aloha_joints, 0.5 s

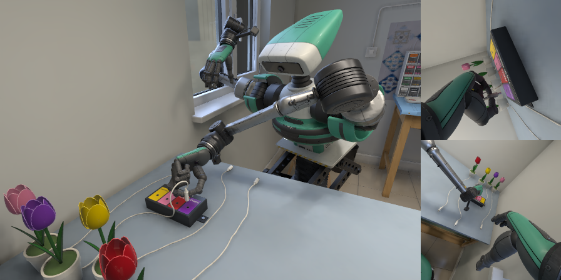R joints 145 64 -64 126 110 -101 53, 366 -163 296, 0 0 -100, 96 29 0, 96, tips 15 -12 123, 21 106 124, 4 106 125, -13 107 122, -28 104 102. L joints 137 16 -127 98 43 -75 42, 684 104 77, 47 76 -45, -85 53 0, 1, tips 19 -35 106, 19 -57 107, 6 -45 62, -10 -43 56, -22 -42 51. Torso joints 106. Base. Camera 862 532 420, -48 -79 -38, -84 54 -6
[2.396, 0.272, -2.209, 1.705, 0.753, -1.307, 0.740, 0.01, 0.019, -0.035, 0.106, 0.019, -0.057, 0.107, 0.006, -0.045, 0.062, -0.010, -0.043, 0.056, -0.022, -0.042, 0.051, 2.529, 1.116, -1.125, 2.203, 1.926, -1.769, 0.921, 1.00, 0.015, -0.012, 0.123, 0.021, 0.106, 0.124, 0.004, 0.106, 0.125, -0.013, 0.107, 0.122, -0.028, 0.104, 0.102, 0.106, 0.000, 0.000, 0.000]

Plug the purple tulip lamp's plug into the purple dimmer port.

[2.336, 0.281, -2.193, 1.699, 0.698, -1.326, 0.750, 0.00, 0.019, -0.039, 0.104, 0.020, -0.052, 0.105, 0.006, -0.045, 0.063, -0.010, -0.043, 0.056, -0.022, -0.042, 0.051, 2.530, 1.114, -1.125, 2.200, 1.926, -1.770, 0.921, 1.00, 0.015, -0.012, 0.123, 0.021, 0.106, 0.124, 0.004, 0.106, 0.125, -0.013, 0.107, 0.122, -0.028, 0.104, 0.102, 0.105, 0.000, 0.000, 0.000]
